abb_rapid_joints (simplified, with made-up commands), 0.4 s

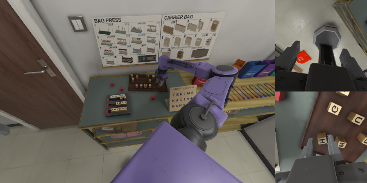R joints 96 96 66 89 -65 -86 -57, 383 -604 68, 0 0 -100, 97 -25 0, 31. L joints 152 41 54 105 98 110 -166, 427 176 406, 0 0 -100, 0 -100 0, 94. Torso joints 776. Head -46 51. Camera 103 -55 686, 44 -45 -78, -72 -69 0
T_ROB_R: MoveAbsJ [95.9,95.6,66.3,88.7,-65.2,-85.7,-57.4], v10, fine, tool0;
T_ROB_R: g_MoveTo 30.9;
T_ROB_L: MoveAbsJ [152.1,40.9,54.1,105.4,98.3,110.4,-165.9], v10, fine, tool0;
T_ROB_L: g_MoveTo 94.0;
Set_torso [775.6];
Set_head [-46.2,51.0];

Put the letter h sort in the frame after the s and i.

T_ROB_R: MoveAbsJ [95.3,94.9,65.3,88.1,-65.8,-83.8,-58.3], v10, fine, tool0;
